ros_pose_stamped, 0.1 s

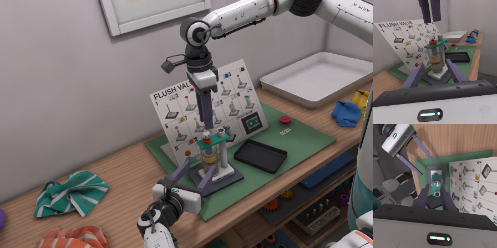R 523 -15 256, 0 1 -100, 74 -67 -1, 36. L 523 57 128, 15 -97 -21, -99 -15 0, 75. Base. Camera 162 523 682, 53 -65 -55, -83 -54 -15
right_pose: {position: {x: 0.5234, y: -0.0152, z: 0.2559}, orientation: {x: -0.914, y: -0.406, z: -0.001, w: 0.004}}
right_gripper: {position: 0.0359}
left_pose: {position: {x: 0.5231, y: 0.0567, z: 0.1281}, orientation: {x: 0.589, y: -0.507, z: 0.477, w: 0.411}}
left_gripper: {position: 0.0749}
base: {forward: 0.0000, left: 0.0000, turn_left: 0.000}

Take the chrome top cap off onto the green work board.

right_pose: {position: {x: 0.5297, y: -0.0166, z: 0.2448}, orientation: {x: -0.943, y: -0.333, z: -0.001, w: 0.004}}
base: {forward: -0.0001, left: 0.0000, turn_left: 0.000}
